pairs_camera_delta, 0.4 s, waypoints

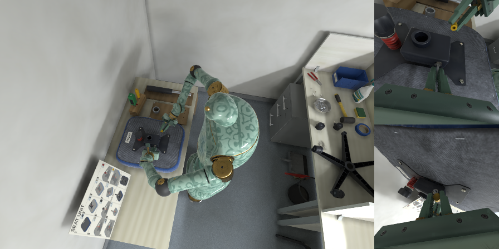R -185 39 1548, -60 76 27, 75 41 51, 17. L -239 177 1501, 9 -29 95, 98 18 -4, 7. Base. Camera 1517, 4 -47 -88

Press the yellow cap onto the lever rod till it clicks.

R: position x=-25 y=+14 z=+14 rotation rx=-0.5 ry=-0.2 rz=+0.1 grip=-17 | L: position x=+0 y=-1 z=+0 grip=-7 | base forward=+0 left=+0 turn_left=+0.0
